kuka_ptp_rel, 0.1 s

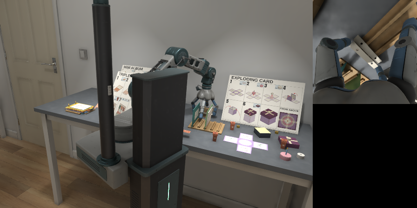R joints 72 26 45 74 0 60 58, 41 -631 32, 0 0 -100, -91 -40 0, 108, tips 0 -63 158, 119 0 142, 0 64 158, -118 0 143. Torso joints 583. Base. Camera -678 553 557, 66 -68 -33, -71 -70 3

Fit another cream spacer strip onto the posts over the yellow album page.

PTP_REL {A1 0.27, A2 -0.42, A3 -1.87, A4 -1.60, A5 0.03, A6 3.47, A7 0.12}
GRIP(93.1)
